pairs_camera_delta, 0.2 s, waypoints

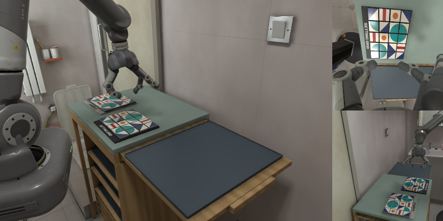R -154 -67 968, 7 90 43, 81 -31 50, 54, tips 0 -39 163, 30 124 157, 0 37 165, -30 121 160. Base. Camera 1341, -3 -91 -41

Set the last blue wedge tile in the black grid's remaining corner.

position x=+3 y=-12 z=+5 rotation rx=+0.2 ry=+0.7 rz=+0.4 grip=+1 thumb thumb_x=+0 thumb_y=-1 thumb_z=+1 index index_x=+0 index_y=+0 index_z=+0 middle middle_x=+0 middle_y=+0 middle_z=+0 ring ring_x=+0 ring_y=+5 ring_z=-4 | base forward=+0 left=+0 turn_left=+0.0
